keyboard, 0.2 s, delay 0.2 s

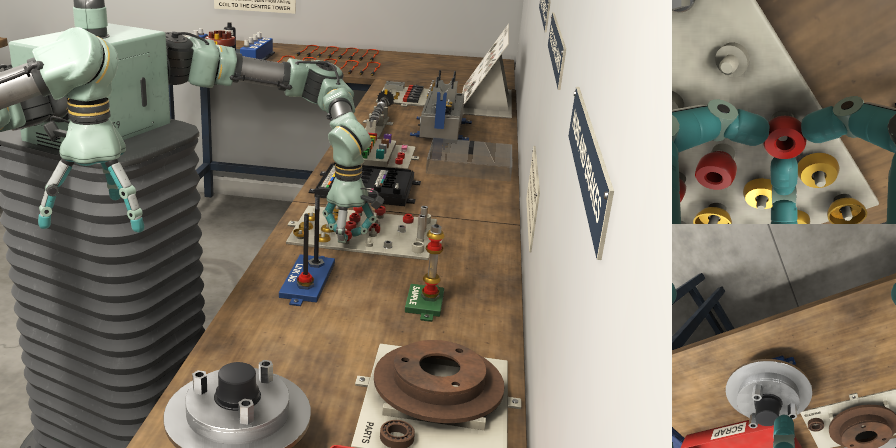R -356 493 1137, 0 100 0, 88 0 47, 142, tips 0 -82 147, 71 41 147, -71 41 147. L 46 763 1647, 0 100 0, -24 0 -97, 24, tips 0 21 130, 16 -10 129, -17 -10 129. Base. Camera 776, 1 40 91, 100 -3 0

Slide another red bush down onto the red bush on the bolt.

L> z10 middle -1 0 1
